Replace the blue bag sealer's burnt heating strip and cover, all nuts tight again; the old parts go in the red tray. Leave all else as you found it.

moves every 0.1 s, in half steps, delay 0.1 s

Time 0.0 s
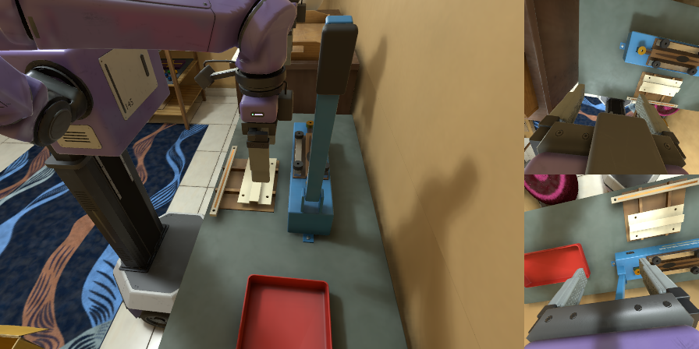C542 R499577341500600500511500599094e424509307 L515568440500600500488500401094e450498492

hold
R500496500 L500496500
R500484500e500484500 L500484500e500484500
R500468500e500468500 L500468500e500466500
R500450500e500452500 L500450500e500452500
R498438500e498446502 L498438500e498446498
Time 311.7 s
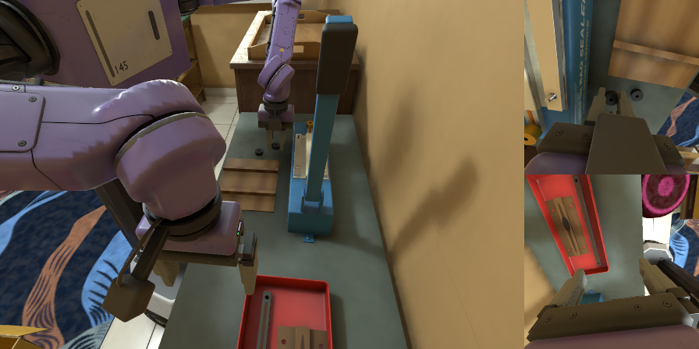C542 R482586290500600500401500511094e400513279 L507622412500600500400500507024e512527487

L516400475502402499500e497442490
L528406459501380502500e501442474
L538426444501374502500e506446450
L550454426500372500500e512456427
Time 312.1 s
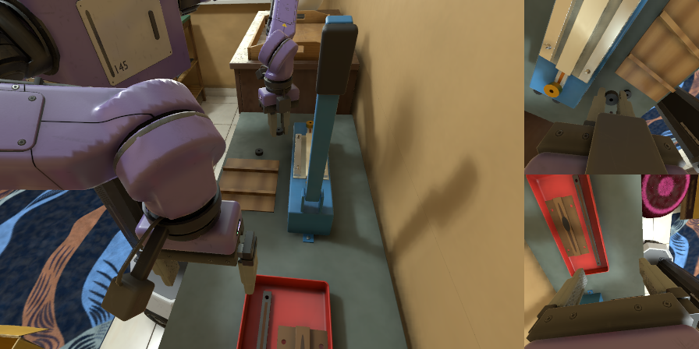C542 R481585290500600500401500511094e400513279 L510606407500600500413500451024e512517483

L559478409500372500500e514468407
L566492401499370498500e512476390
L568496397499370498500e506482389
L568498397499370498500e499488388
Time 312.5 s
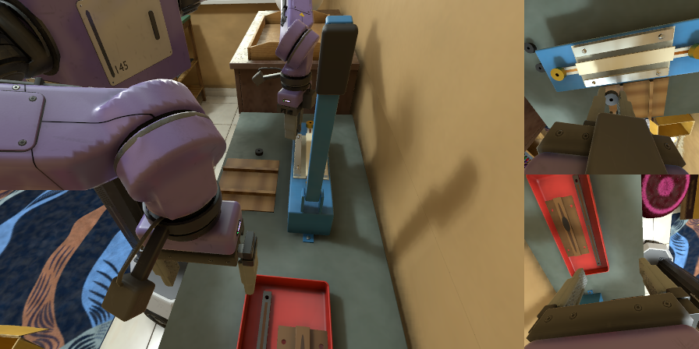C542 R482586290500600500401500511094e400513279 L520602392500600501473501404024e514512465

L567500398497374499500e494498391
L558504412496390497500e491504402
L548510430498412497500e489510424
L531522457499444498500e493516447
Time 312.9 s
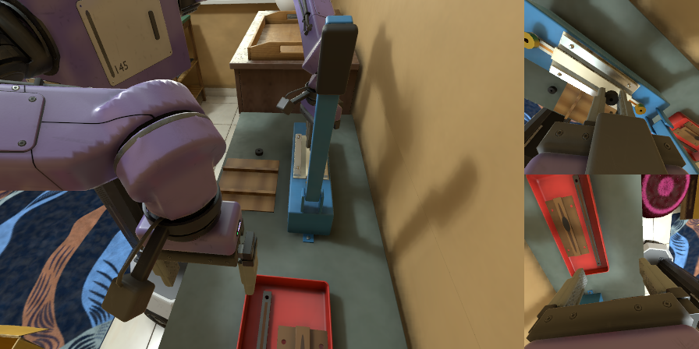C542 R482586290500600500401500511094e400513279 L531602375500600501545501410024e513512447

L516530480e498522469
L506526494
hold
hold
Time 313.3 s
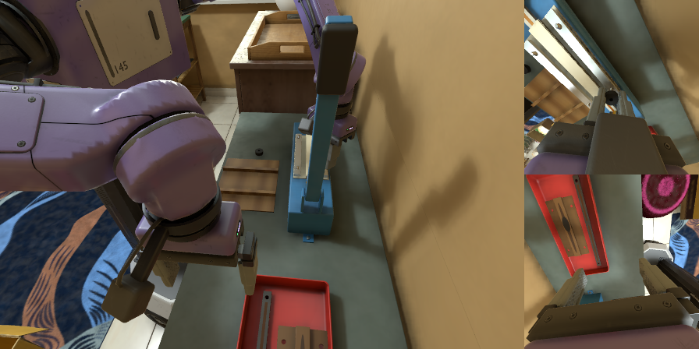C542 R482586290500600500401500511094e400513279 L534606370500600500560500420024e512515443

hold
L499506503
L499512503
L499516503
L500516500
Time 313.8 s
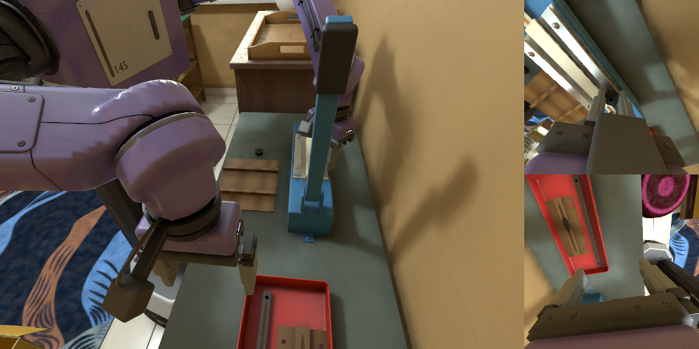C542 R482586290500600500401500511094e400513279 L534607371500600500560500420024e512515443

hold
L500506500500508500500
L498502501500544500500
L498502501500588500500e509526516
